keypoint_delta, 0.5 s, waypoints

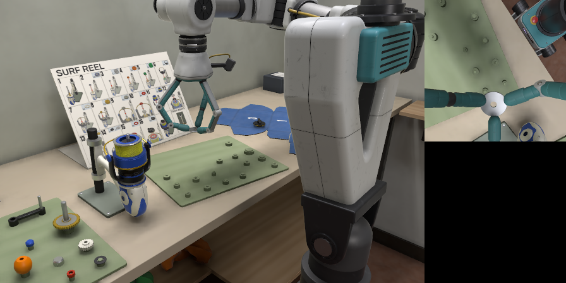R -39 339 811, 1 100 1, -34 1 -94, 24, tips 0 -19 166, 16 9 167, -16 8 167. Camera 486, 0 39 92, 100 -1 0

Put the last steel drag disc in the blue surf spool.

R396460410492500486504500514t500505498i496496498m505496498
